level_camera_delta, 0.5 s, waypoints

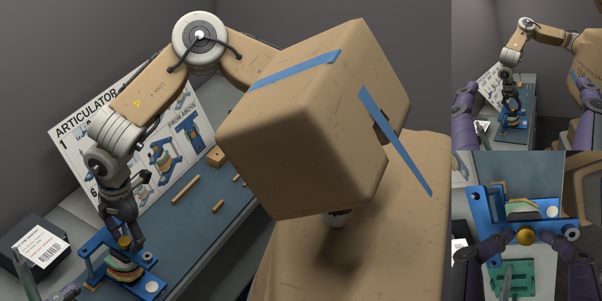R -198 914 712, 0 100 -1, 76 0 -65, 32, tips 0 -24 145, 0 24 147. L -243 562 394, 44 7 90, 90 2 -44, 126, tips 0 75 146, 0 -74 147. Base. Camera 1065, 0 68 73, 100 -1 0

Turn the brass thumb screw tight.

R500500500500371501499t500500500i500500500 L500500500500500500500
